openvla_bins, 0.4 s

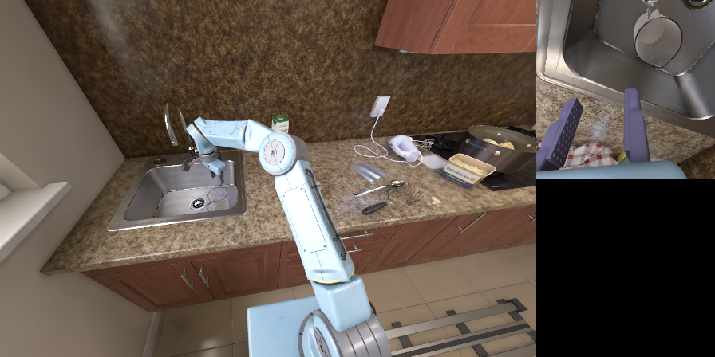R -223 -13 735, 0 74 67, -75 -45 49, 45. Base. Head -9 41. Camera 1505, 0 -75 -66

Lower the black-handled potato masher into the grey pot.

203 132 122 127 138 138 159 128 128 128 128 128
